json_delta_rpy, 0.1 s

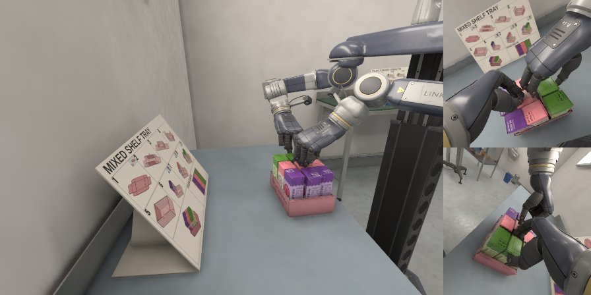R 440 -63 1005, 6 16 -98, 31 93 17, 50, tips 15 14 124, 24 79 125, 6 79 125, -10 43 56, -22 42 51. L 463 9 1017, -7 -23 -97, -95 31 -1, 0, tips 16 -41 124, 24 -50 125, 6 -48 124, -10 -41 61, -22 -40 55. Base. Camera 877 426 1293, -34 -87 -37, -92 39 -7

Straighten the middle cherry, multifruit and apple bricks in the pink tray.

{"right": {"position": {"x": -1.0, "y": -1.7, "z": 10.3}, "grip": 0.53, "ring": {"ring_x": 0.1, "ring_y": -1.3, "ring_z": 1.2}}}
